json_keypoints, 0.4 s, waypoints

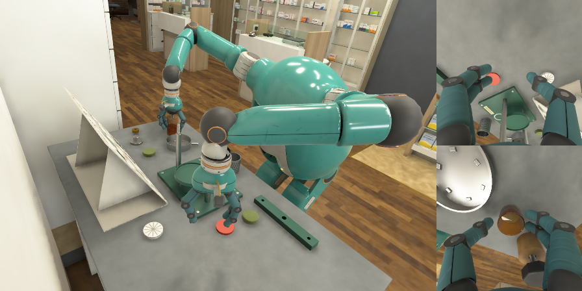R 392 -322 37, 0 0 -100, 61 -79 0, 53, tips 0 -36 145, 12 34 146, -12 34 146. L 549 290 133, 0 -1 -100, 90 -44 1, 59, tips 0 39 145, 12 -37 147, -12 -37 147. Base. Camera 787 655 590, -47 -71 -52, -86 51 8
{"right": {"points": [391.9, -322.9, 157.4, 369.7, -293.3, 37.5, 414.6, -351.5, 37.3], "thumb": [0.0, -36.2, 145.2], "index": [11.5, 34.4, 146.3], "middle": [-11.5, 34.4, 146.3]}, "left": {"points": [549.0, 291.0, 253.0, 585.0, 272.9, 133.2, 514.0, 307.6, 132.7], "thumb": [0.0, 38.7, 145.4], "index": [11.5, -37.5, 146.6], "middle": [-11.5, -37.5, 146.6]}, "base": [0.0, 0.0, 0.000]}

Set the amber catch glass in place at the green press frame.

{"right": {"points": [391.7, -322.7, 153.9, 369.6, -293.0, 34.0, 414.6, -351.3, 33.9], "index": [11.5, 34.8, 146.4], "middle": [-11.5, 34.8, 146.4]}, "left": {"points": [548.7, 291.0, 253.3, 585.0, 272.7, 133.6, 513.5, 307.7, 133.0], "thumb": [0.0, 39.0, 145.4], "index": [11.5, -37.8, 146.7], "middle": [-11.5, -37.8, 146.6]}}
